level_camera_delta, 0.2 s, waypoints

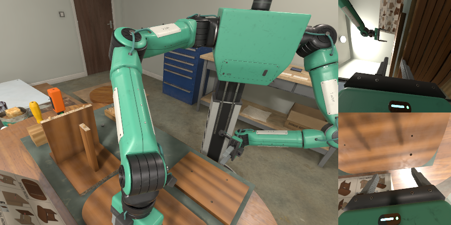R -58 480 191, -13 98 -16, 80 1 -60, 95. L 280 570 555, -66 0 -75, -1 100 0, 37. Base. Camera 772, 3 53 85, 100 -6 0

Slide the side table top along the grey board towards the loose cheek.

R452541475496508503508 L501500500500500500500 B500500500
